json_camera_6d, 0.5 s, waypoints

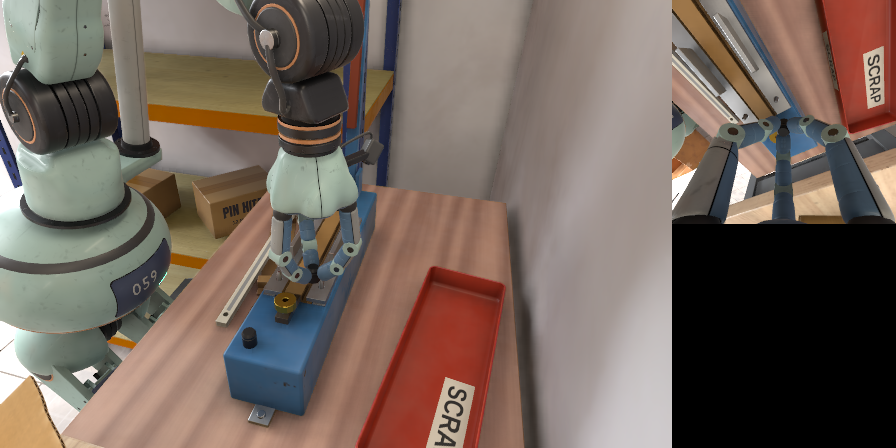R -25 49 515, 0 84 55, 24 53 -81, 10, tips 0 -13 147, 10 7 146, -12 6 146. Base. Camera 453, 1 -84 -54
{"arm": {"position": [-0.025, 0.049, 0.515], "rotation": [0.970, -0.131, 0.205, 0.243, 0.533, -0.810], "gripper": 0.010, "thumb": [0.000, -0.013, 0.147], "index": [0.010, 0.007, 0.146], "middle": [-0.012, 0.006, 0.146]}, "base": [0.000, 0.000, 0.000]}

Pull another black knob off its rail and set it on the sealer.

{"arm": {"position": [-0.049, 0.109, 0.468], "rotation": [0.970, -0.133, 0.203, 0.242, 0.526, -0.816], "gripper": 0.000, "thumb": [0.000, 0.001, 0.140], "index": [0.000, -0.002, 0.139], "middle": [0.003, -0.003, 0.137]}, "base": [0.000, 0.000, 0.000]}
